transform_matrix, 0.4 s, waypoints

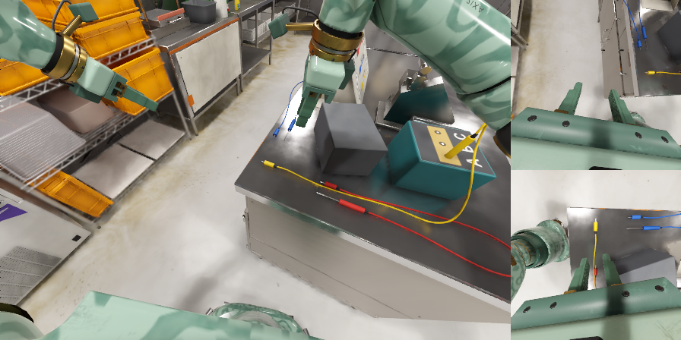R 508 -31 200, 6 13 -99, 100 -4 6, 26. L 513 326 196, 52 -30 -80, -50 -87 0, 50. Base. Camera 177 13 428, 61 10 -79, 16 -99 0
right matrix: 0.036 0.998 0.061 0.508 0.991 -0.044 0.127 -0.031 0.130 0.056 -0.990 0.200; gripper: 0.026
left matrix: 0.694 -0.501 0.517 0.513 -0.402 -0.866 -0.299 0.326 0.597 0.000 -0.802 0.196; gripper: 0.050
base: 0.000 0.000 0.000

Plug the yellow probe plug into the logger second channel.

right matrix: 0.317 0.948 -0.011 0.516 0.948 -0.317 0.023 0.029 0.018 -0.018 -1.000 0.080
left matrix: 0.694 -0.502 0.517 0.513 -0.401 -0.865 -0.301 0.326 0.598 0.001 -0.802 0.196
